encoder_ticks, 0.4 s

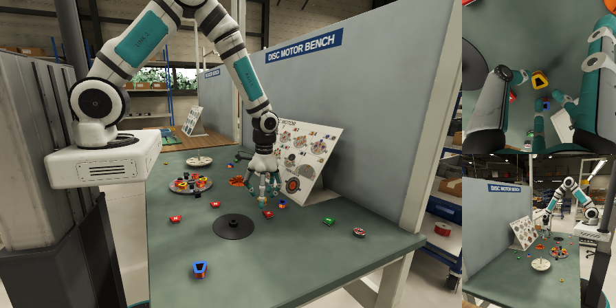R joints -6 35 117 0 28 9, 516 49 45, 0 0 -100, 100 -6 0, 50, tips 0 -33 146, 110 -36 132, 20 27 146, -19 27 146, -111 -36 131. Torso joints 763. Base. Camera 280 -595 389, 18 94 -28, 98 -19 -1
1979,2445,3383,2050,2363,2154,50,0,-33,146,110,-36,132,20,27,146,-19,27,146,-111,-36,131,763,0,0,2048

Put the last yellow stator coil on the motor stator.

1977,2453,3382,2047,2357,2300,50,0,-33,146,114,-37,128,20,27,146,-20,27,147,-113,-36,129,762,0,0,2048
